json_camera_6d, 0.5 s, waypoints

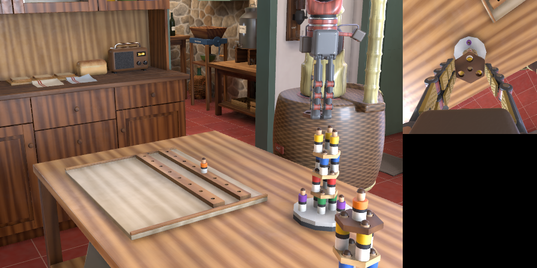R 272 -63 1117, 1 96 28, 0 -28 96, 57. Base. Camera 537, -2 -96 -28
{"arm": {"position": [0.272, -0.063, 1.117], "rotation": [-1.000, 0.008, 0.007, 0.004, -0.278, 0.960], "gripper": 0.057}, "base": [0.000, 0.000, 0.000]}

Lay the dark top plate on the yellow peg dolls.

{"arm": {"position": [0.299, -0.051, 1.120], "rotation": [-0.999, 0.023, -0.035, -0.040, -0.276, 0.960], "gripper": 0.048}, "base": [0.000, 0.000, 0.000]}
